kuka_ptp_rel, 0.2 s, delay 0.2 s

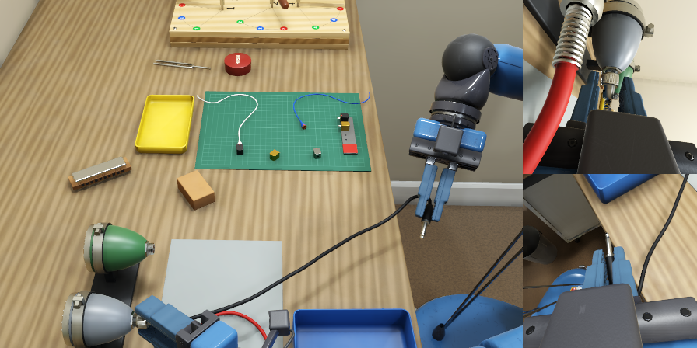R joints -17 -24 139 36 -80 -45, 333 -3 83, 30 70 -64, 92 -40 0, 11. L joints 10 19 70 81 -53 -4, 708 151 72, 73 -67 -13, -1 -20 98, 27. Torso joints 609. Base. Camera 593 554 709, -3 -71 -70, -100 4 0

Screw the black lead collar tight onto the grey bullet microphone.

R: PTP_REL {A1 0.01, A2 -0.06, A3 0.05, A4 0.01, A5 0.02, A6 -0.02}
R: GRIP(0.0)
L: PTP_REL {A1 -0.01, A2 -0.06, A3 0.14, A4 -0.04, A5 0.00, A6 0.06}
L: GRIP(8.0)
